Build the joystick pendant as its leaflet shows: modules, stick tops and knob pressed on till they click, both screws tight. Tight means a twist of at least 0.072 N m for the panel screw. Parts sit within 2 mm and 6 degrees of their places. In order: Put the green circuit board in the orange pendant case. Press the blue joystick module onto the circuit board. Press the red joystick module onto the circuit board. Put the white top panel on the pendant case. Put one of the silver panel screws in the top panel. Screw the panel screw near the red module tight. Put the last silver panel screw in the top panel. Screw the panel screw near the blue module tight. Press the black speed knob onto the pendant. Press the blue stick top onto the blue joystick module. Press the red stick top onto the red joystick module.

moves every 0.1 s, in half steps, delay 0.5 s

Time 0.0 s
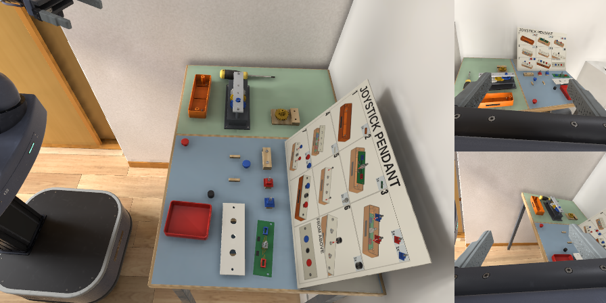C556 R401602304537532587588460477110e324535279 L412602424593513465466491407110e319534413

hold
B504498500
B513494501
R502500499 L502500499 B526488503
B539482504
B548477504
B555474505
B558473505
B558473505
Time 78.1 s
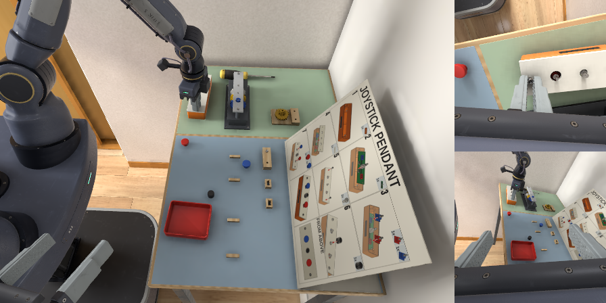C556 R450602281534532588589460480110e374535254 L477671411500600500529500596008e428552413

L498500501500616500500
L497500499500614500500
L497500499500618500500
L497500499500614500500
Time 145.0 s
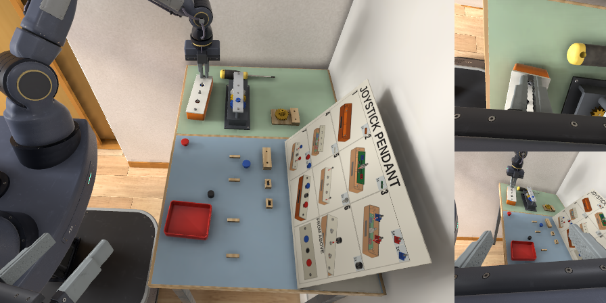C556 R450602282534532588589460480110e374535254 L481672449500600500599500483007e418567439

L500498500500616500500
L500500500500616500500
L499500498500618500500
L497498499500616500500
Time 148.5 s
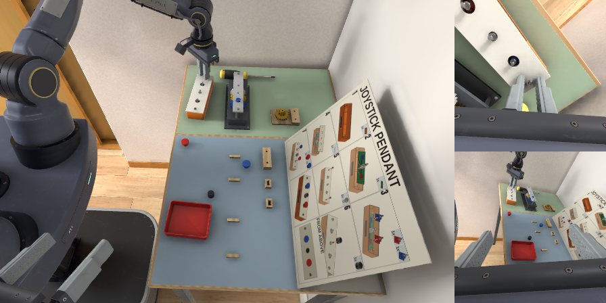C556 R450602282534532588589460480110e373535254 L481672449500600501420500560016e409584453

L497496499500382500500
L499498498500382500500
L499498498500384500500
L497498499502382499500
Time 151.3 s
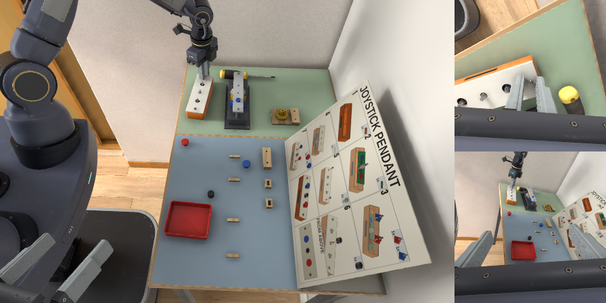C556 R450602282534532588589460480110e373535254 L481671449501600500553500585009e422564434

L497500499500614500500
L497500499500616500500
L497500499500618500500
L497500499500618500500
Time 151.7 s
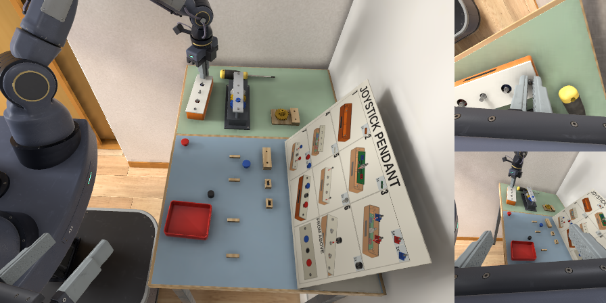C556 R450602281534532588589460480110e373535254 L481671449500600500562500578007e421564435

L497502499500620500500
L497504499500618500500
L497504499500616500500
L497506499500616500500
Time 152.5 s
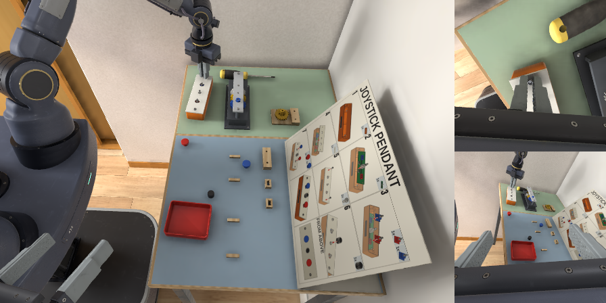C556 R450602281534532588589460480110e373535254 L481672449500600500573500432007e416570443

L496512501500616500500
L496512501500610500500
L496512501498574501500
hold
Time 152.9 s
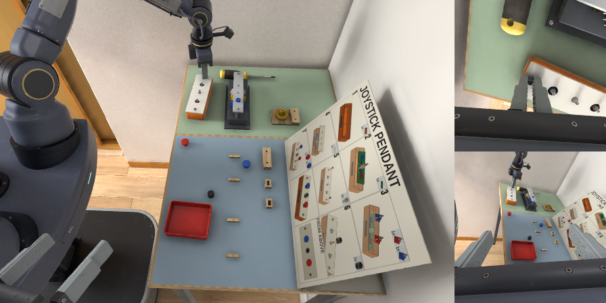C556 R450602281534532588589460480110e374535254 L481672449500600501500501400007e413574446

hold
hold
L498512501500526500500
L498510501500554500500
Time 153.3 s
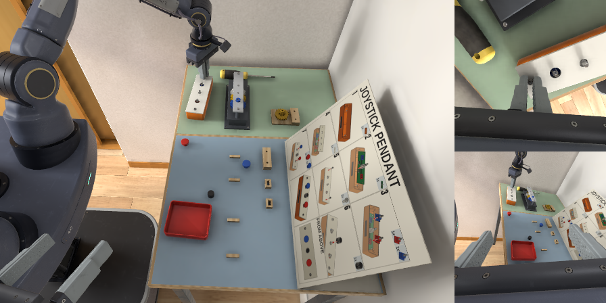C556 R450602281534532588589460480110e374535254 L481672449501600500434501425007e411578449

L496510501500568500500
L496510501500564500500
L499510503500540500500
hold
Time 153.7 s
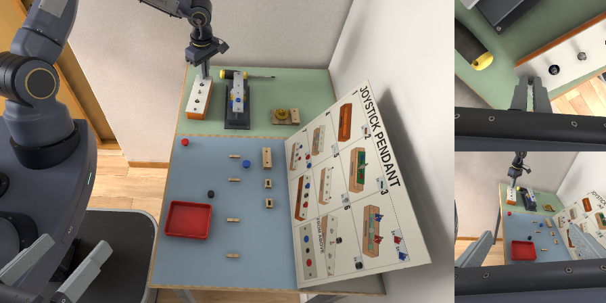C556 R450602281534532588589460480110e374535254 L481672449500600500428500430007e411579450

hold
L499510503502500499500
hold
hold
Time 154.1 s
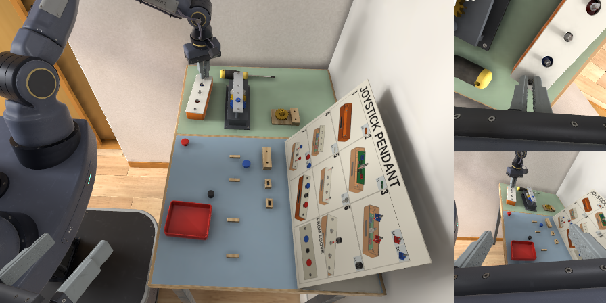C556 R450602281534532588589460480110e373535254 L481672449500600500406500465007e410581451

L499510503500516500500
L498510501500534500500
L498510501500544500500
L499510503500546500500
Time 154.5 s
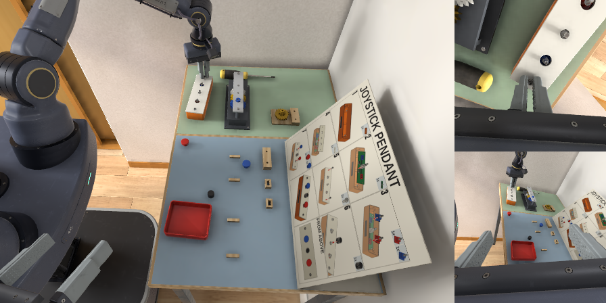C556 R450602281534532588589460480110e373535254 L481672449501600500406501467007e410581451

L499510503500546500500
L499510503500544500500
L498510501500528500500
hold
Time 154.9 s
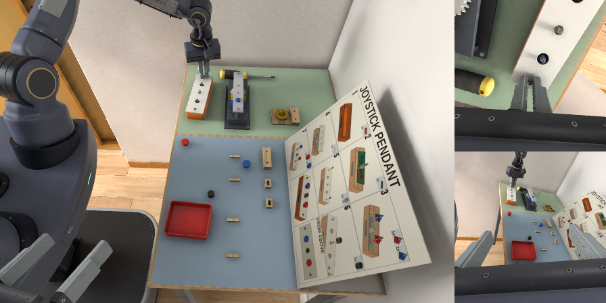C556 R450602281534532588589460480110e374535254 L481672449501600500401501485007e410582452

hold
L498510501501518502500
L498510501501536502500
L498508501500546500500
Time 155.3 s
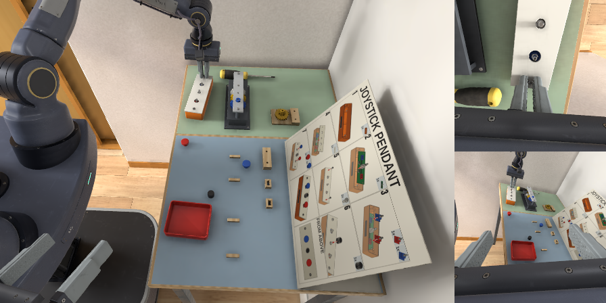C556 R450602281534532588589460480110e373535254 L481672449501600500401501513007e409583453

L498508501500544500500
L497508499500530500500
hold
hold
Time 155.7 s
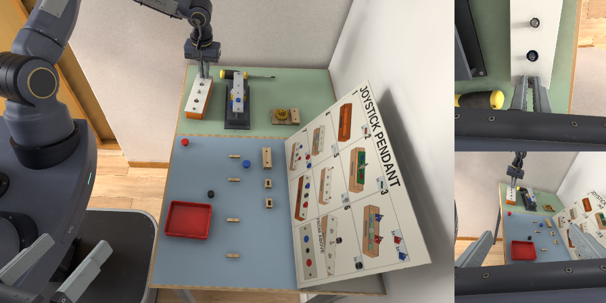C556 R450602281534532588589460480110e373535254 L481672449500600500403500526008e409584453

L497508499500518500500
L497508499500536500500
L497508499500544500500
L497508499498542501500
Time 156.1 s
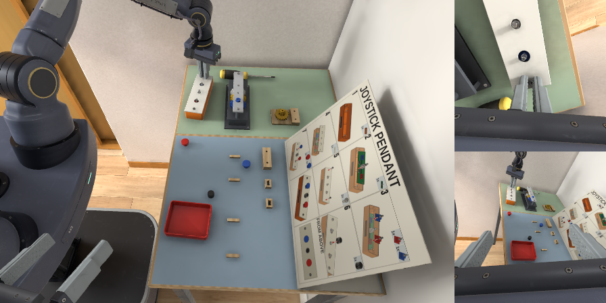C556 R450602281534532588589460480110e373535254 L481672449500600500411500546007e408585454

L497508499498528501500
hold
L497508499500502500500
hold
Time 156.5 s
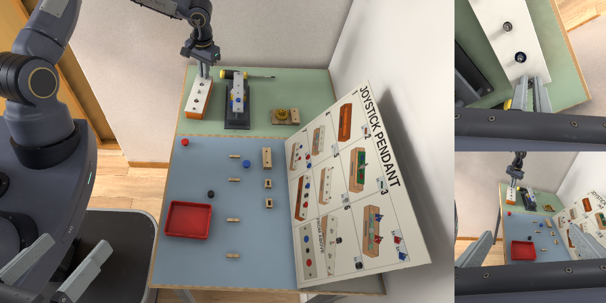C556 R450602281534532588589460480110e373535254 L481672449501600501422500563007e408585454

L497508499500502500500
L497510499500518500500
L497510499500534500500e498518507
L497510499501544502500
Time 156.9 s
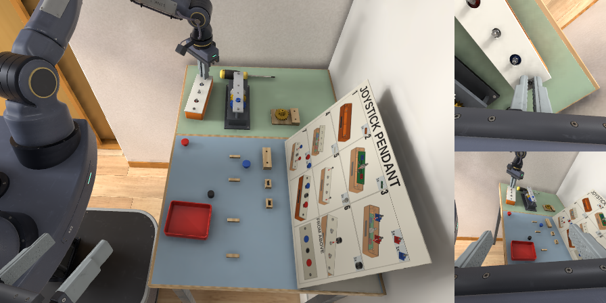C556 R450602281534532588589460480110e373535254 L481672449501600500431500572007e408586454

L497510499501544502500
L499510498498530501500
hold
hold
hold
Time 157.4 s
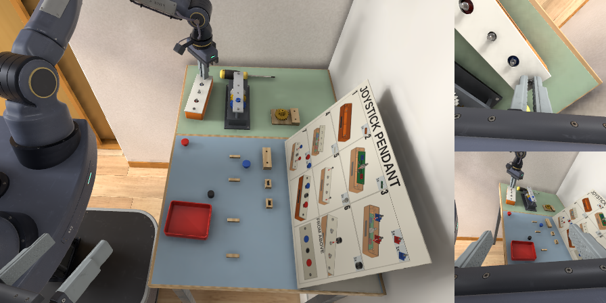C556 R450602281534532588589460480110e373535254 L481672449501600500443500582007e407588455

L497504499500500500511
L497498499
hold
L499496498
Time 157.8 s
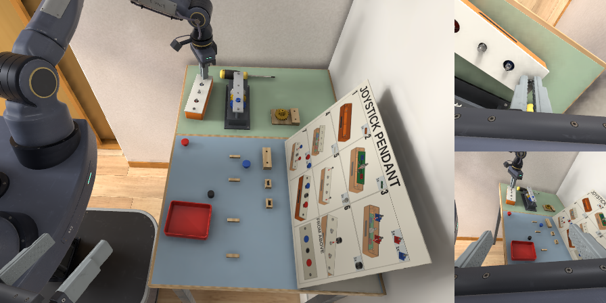C556 R450602281534532588589460480110e373535254 L481672449500600500458500591007e407589456

hold
hold
L497498499
hold
L497498499500492500500
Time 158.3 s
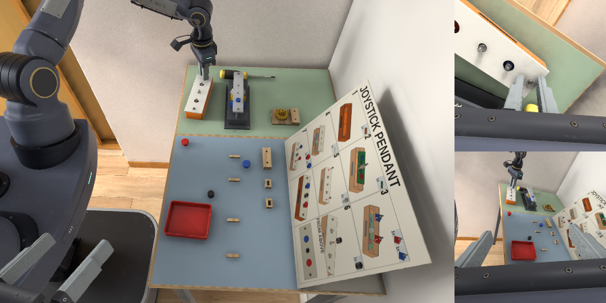C556 R450602282534532588589460480110e373535254 L481672449500600500458500591018e407589455

L497498499500456500500
L497496499500418500500
L499496498500398500500
L499496498500394500500
L498496501500392500500
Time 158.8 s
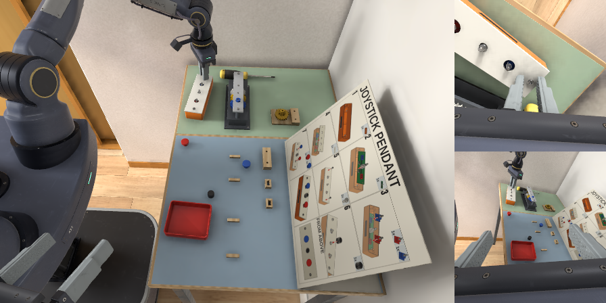C556 R450602282534532588589460480110e373535254 L481672449500600500458500591018e407588455

L498496501500392500500
L499496498502394499500
L497498499500400500500
L497498499499434498500e501494497
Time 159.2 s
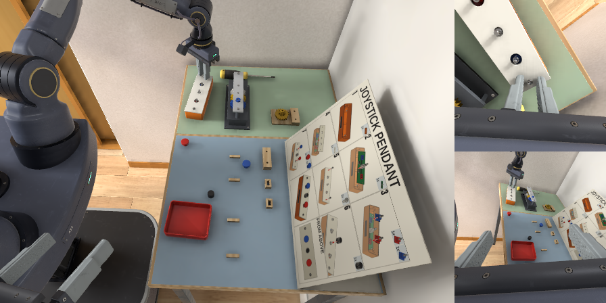C556 R450602282534532588589460480110e373535254 L481671449500600500416500554018e408584453

L497498499500474500500
hold
hold
L497490499500500500516
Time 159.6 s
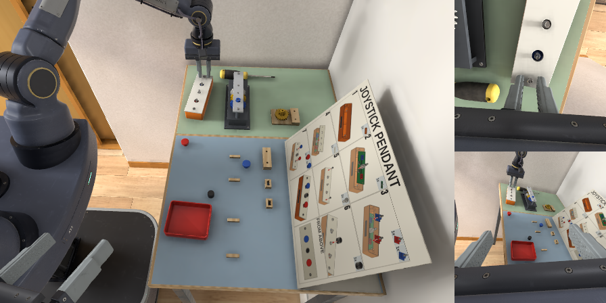C556 R450602282534532588589460480110e373535254 L481671449500600500402500481018e410580451

L499482496
L500474483499498498500
L501472463497494497500
L501474437496488495500
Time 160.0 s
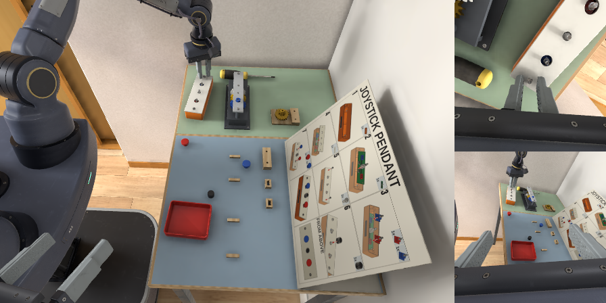C556 R450602282534532588589460480110e374535254 L481671449500600500408500462018e410580451

L502480418494482496500
L502490402492480497500
L502496392492478497500
L501500383491476495500
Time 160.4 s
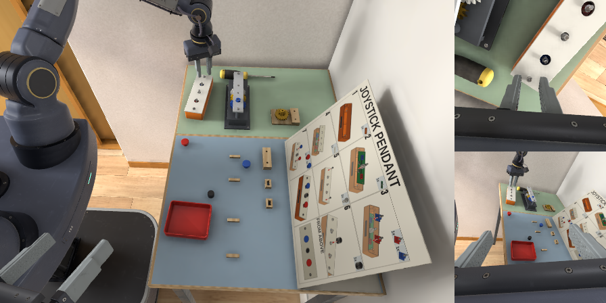C556 R450602282534532588589460480110e374535254 L481668447500600500408500461034e409577450

L504498385491476495500
L503498387491478493500
L505498386491478493500
L503500387491476493500
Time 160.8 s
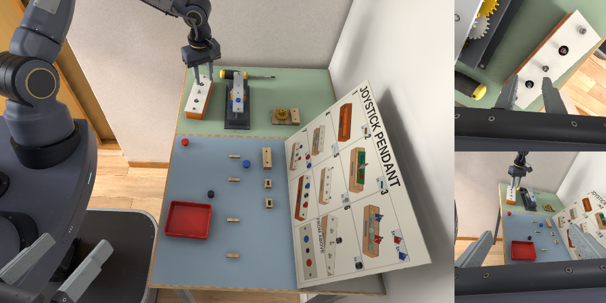C556 R450602282534532588589460480110e374535254 L482665430503600495413500450034e411573446

L505500386491476493500
L503498389493476492500e544494465
L503498389493478492500
L503498389493478492500
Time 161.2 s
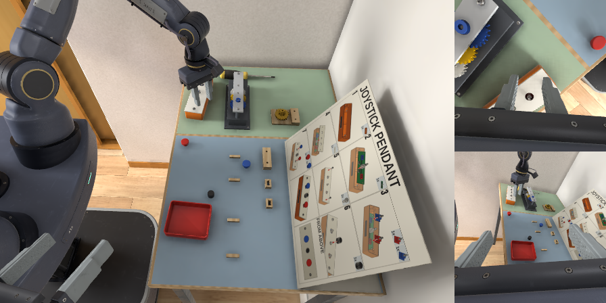C556 R450602281534532588589460480110e373535254 L483665406509599491423501436034e417569441

L505500388493476492500
L505500388494476491500
L504498391494476491500
L503500393494478491500
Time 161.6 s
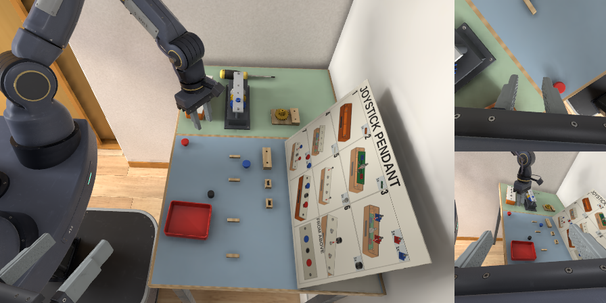C556 R450602281534532588589460480110e373535254 L485665383515598488435501424034e426568434

L503502404495480493500e548506432
L504506428498484494500e539510446
L502506450498488494500
L499506477
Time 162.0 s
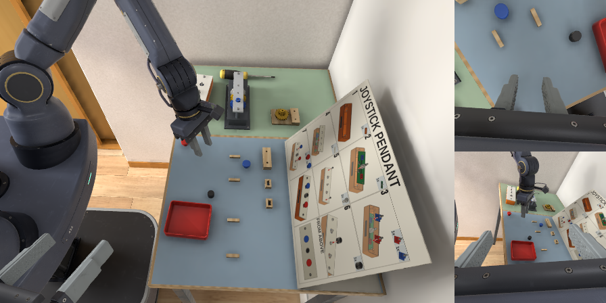C556 R450602281534532588589460480110e373535254 L486665361523596487448501415034e438566421

L498506490497498499500
hold
hold
hold
